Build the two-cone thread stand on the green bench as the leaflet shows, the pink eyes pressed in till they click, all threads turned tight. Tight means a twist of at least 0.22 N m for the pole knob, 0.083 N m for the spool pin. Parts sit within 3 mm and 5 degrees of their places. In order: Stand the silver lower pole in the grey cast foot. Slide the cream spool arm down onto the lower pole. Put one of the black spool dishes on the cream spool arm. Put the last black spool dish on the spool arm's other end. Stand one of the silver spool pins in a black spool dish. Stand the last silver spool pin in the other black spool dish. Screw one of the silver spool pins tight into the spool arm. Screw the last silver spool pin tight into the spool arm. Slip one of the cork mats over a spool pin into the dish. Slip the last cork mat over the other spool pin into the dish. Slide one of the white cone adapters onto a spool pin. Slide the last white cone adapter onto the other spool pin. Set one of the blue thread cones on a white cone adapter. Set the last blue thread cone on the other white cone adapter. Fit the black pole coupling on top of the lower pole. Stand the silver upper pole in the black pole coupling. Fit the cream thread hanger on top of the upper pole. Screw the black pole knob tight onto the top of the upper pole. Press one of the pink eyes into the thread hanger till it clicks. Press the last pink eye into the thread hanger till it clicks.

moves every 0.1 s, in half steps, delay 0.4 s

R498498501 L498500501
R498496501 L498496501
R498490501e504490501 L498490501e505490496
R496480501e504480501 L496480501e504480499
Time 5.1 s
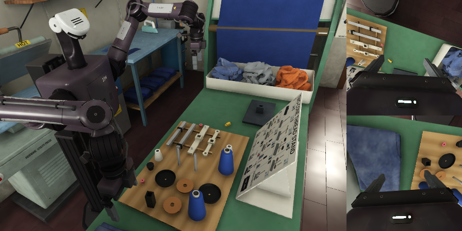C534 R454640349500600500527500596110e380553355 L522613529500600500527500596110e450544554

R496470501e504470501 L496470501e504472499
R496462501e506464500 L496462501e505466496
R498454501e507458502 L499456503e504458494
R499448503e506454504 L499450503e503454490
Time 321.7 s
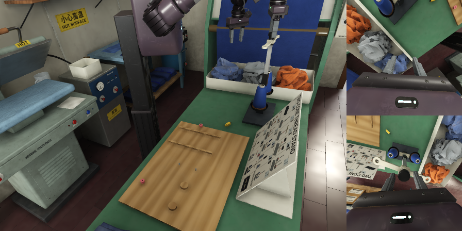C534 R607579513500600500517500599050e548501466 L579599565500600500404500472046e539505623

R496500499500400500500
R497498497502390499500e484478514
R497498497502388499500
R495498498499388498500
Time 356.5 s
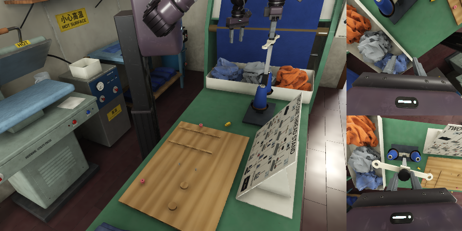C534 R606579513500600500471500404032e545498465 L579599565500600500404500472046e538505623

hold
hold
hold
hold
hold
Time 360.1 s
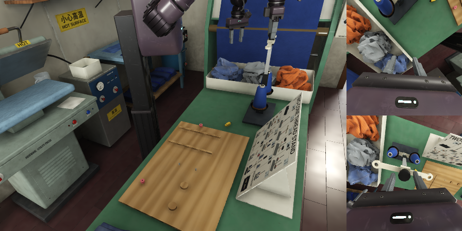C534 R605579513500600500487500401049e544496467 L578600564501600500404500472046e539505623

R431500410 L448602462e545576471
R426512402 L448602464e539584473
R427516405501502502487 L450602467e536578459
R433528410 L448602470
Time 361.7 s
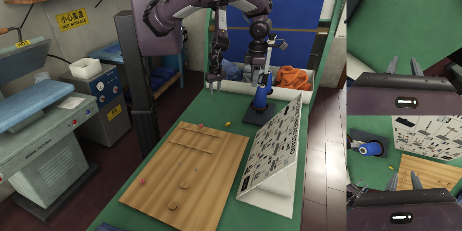C534 R573612458499600501485501401036e525511410 L547665545500600500404500472036e560551603

R483596449500502500500e480566482
R483582455e488546490
R488562466499502498500e490536495 Le500500500
R491538480e496528499
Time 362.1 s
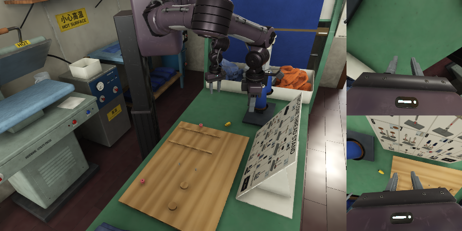C534 R569634445499600501483500401036e522529401 L547665544500600500404500472036e560551603

R495518491e500510500
R497506499e505500502
Re503502501
hold
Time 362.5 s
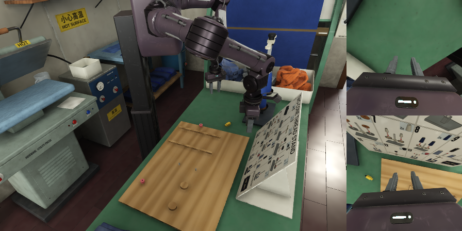C534 R566651436499600500482500402036e517541398 L547665544500600500404500472036e560551603

hold
hold
hold
R499498504 L499500503
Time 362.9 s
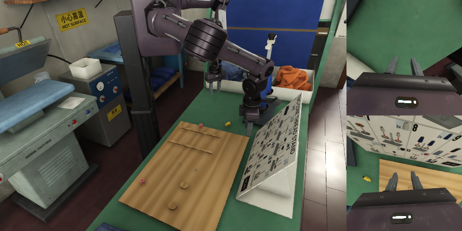C534 R566653435500600500482500402036e517542398 L547665545500600500404500472036e560551603

R500496506 L498500507
R498496507 L498500507
hold
hold
hold
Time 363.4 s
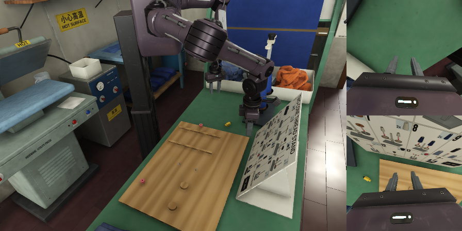C534 R566653435500600501482500402036e517542398 L547665545500600500404500472036e560551603

B500500498
B498500490
B496500479
B494500468
B493500458
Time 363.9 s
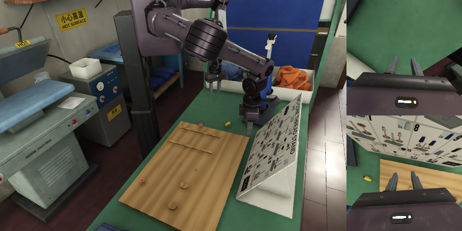C534 R566653436500600500482500402036e517542398 L547665545500600500404500472036e560551604

B491500449
B490500440
B489501434
B488501429
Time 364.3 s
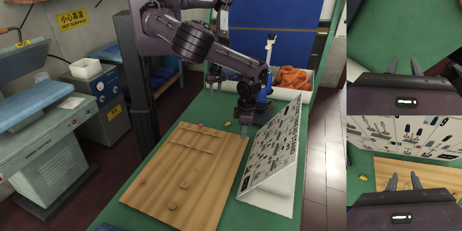C534 R558653429500600500474500403036e508542396 L547665540500600500402500479036e563551599

B487500425
B486500422
B486501422
B486501423
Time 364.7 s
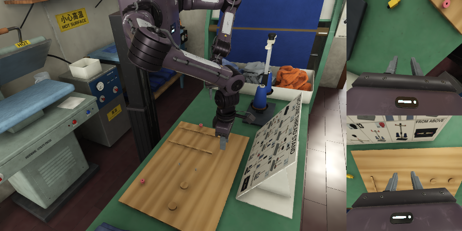C534 R534653415500600501457500410036e481542391 L544665525500600500400500498036e570551581

B487500425
B488500429
B489501435
B490501443
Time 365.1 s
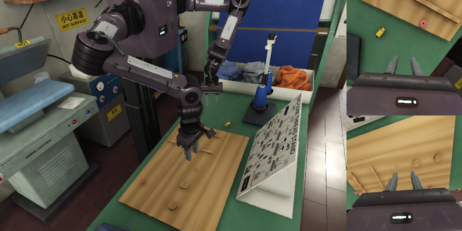C534 R501653403500600501437501423036e444542393 L537665508500600500402500522036e576551557

B492500451
B493500460
B495500470
B497500481
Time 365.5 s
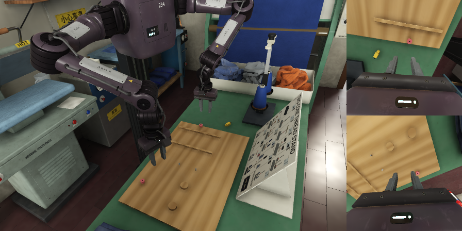C534 R470653400500600501422501438036e411542402 L527665495500600500409500542036e575551534

B499500492
hold
hold
hold
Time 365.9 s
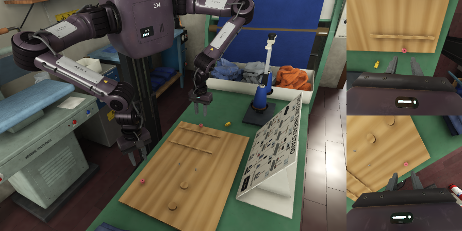C534 R455653401500600501416501446036e394542411 L521665489500600500414500551036e573551521

hold
hold
hold
hold
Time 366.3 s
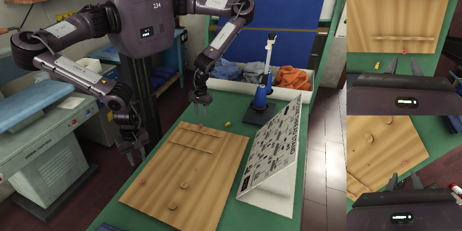C534 R453653401500600501415500447036e392542412 L521665489500600500415500552036e572551519

hold
hold
hold
L501534504e497536510
L503568503e491562512
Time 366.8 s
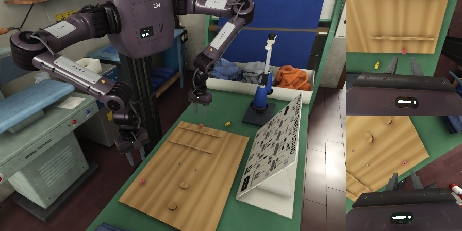C534 R453653401500600501415500447036e392542412 L521665489500600500415500552036e572551519

L503574503
L501562502e486546503
L501540502e491536510
L501520502498500501464e496524512
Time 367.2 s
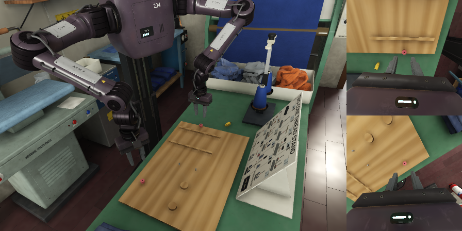C534 R453653401500600501415500447036e392542412 L521668489500600500415500552036e572554520

L501508502e498512507
hold
hold
hold
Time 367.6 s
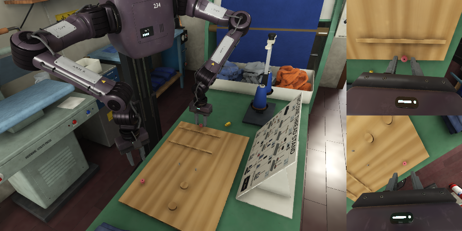C534 R453653401500600501415500447036e392542412 L521682489500600500415500552036e570565522

hold
R501502504
R499526504 L499492504
R497550503 L501480502
